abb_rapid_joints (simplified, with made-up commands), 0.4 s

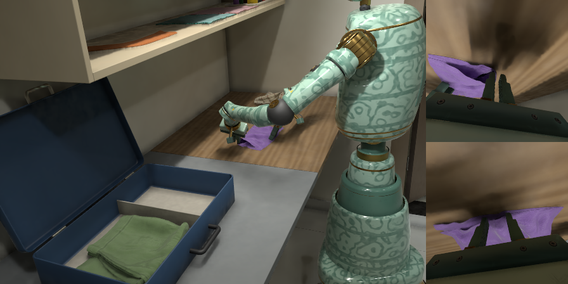R joints 50 12 -84 96 53 -105 115, 425 7 16, 42 0 -91, -1 100 0, 36. L joints 54 30 -63 70 101 -65 -52, 555 125 33, 15 -56 -82, 99 1 17, 9. Torso joints 349. Base. Camera -104 1672 748, 41 -82 -39, -91 -41 -9
T_ROB_R: MoveAbsJ [50.1,11.6,-84.1,96.1,53.0,-104.7,115.3], v10, fine, tool0;
T_ROB_R: g_MoveTo 36.4;
T_ROB_L: MoveAbsJ [53.7,30.4,-62.6,70.0,100.7,-65.2,-51.7], v10, fine, tool0;
T_ROB_L: g_MoveTo 9.3;
Set_torso [348.8];
Set_base [0.0,0.0,0.0];

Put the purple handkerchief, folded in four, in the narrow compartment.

T_ROB_R: MoveAbsJ [50.0,11.5,-84.2,95.6,52.7,-104.2,115.0], v10, fine, tool0;
T_ROB_L: MoveAbsJ [53.7,32.0,-62.0,71.0,101.9,-66.1,-52.0], v30, fine, tool0;
T_ROB_L: g_MoveTo 18.5;
